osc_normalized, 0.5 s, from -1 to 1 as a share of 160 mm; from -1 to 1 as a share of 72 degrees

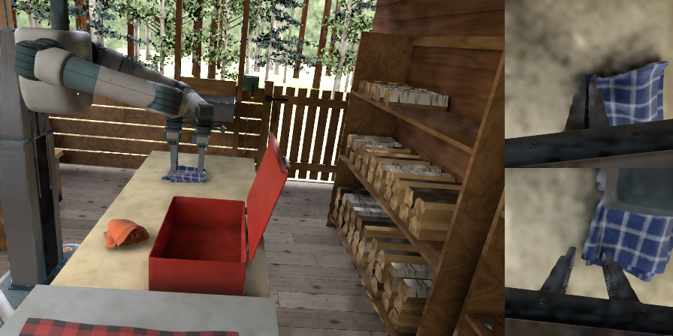R 477 66 822, 2 0 -100, 5 -100 0, 46. L 594 61 814, -2 0 -100, 6 -100 0, 3. Base. Camera 721 -1488 1386, 6 94 -33, 100 -3 9

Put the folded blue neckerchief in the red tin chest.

[0.000, -0.003, -0.052, 0.000, 0.000, 0.000, 0.39, 0.000, 0.000, 0.000, 0.000, 0.000, 0.000, 1.00, 0.000, 0.000, 0.000]
